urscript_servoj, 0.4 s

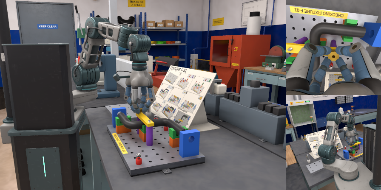R joints 44 96 23 89 1 69 -116, -142 -376 136, 0 1 -100, 91 -42 0, 23, tips 0 -21 157, 21 0 157, 0 22 156, -21 0 157. Torso joints 580. Base. Camera -1079 -319 401, 97 -7 -22, -8 -100 -1
servoj([0.7744, 1.6761, 0.3969, 1.5515, 0.0190, 1.1976, -2.0305])
rq_move(218)
set_thumb([0.000, -0.021, 0.157])
set_index([0.021, 0.000, 0.157])
set_middle([0.000, 0.022, 0.156])
set_ring([-0.021, 0.000, 0.157])
set_torso([0.580])
set_base([0.000, 0.000, 0.0000])

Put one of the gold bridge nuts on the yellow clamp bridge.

servoj([0.7973, 1.6569, 0.3882, 1.5678, 0.0080, 1.1934, -1.1164])
rq_move(242)
set_thumb([0.000, -0.009, 0.152])
set_index([0.001, 0.001, 0.147])
set_middle([0.000, 0.003, 0.147])
set_ring([-0.002, 0.001, 0.147])
set_base([0.000, 0.000, 0.0002])
